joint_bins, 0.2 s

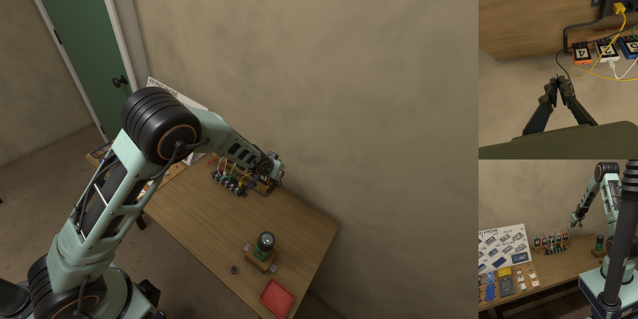R joints 15 36 5 105 3 -1 -21, 689 -118 182, 65 -9 -76, -5 99 -16, 7. Torso joints 418. Base. Camera 111 -299 867, 57 37 -73, 60 -79 7

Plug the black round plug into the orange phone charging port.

141 134 153 143 132 93 138 0 128 128 128 128
